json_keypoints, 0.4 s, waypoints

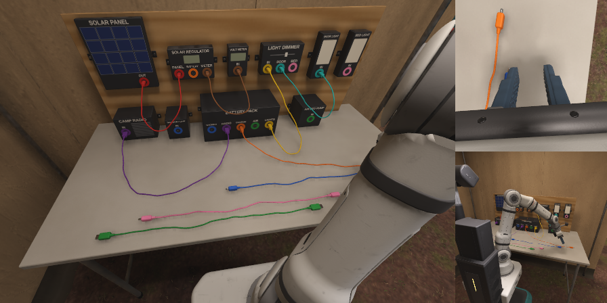R 337 -438 102, 9 -48 -87, -98 -19 0, 31. Base. Head -8 44. Camera 5 138 550, 71 -10 -70, -14 -99 0
{"arm": {"points": [325.4, -381.0, 207.2, 361.4, -433.5, 102.3, 311.6, -443.4, 102.4]}, "base": [0.0, 0.0, 0.000], "head": [-0.141, 0.769]}

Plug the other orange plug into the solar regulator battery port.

{"arm": {"points": [410.5, -446.6, 186.4, 434.0, -506.4, 81.9, 383.2, -505.3, 82.2]}, "base": [-0.1, 0.0, 0.000]}
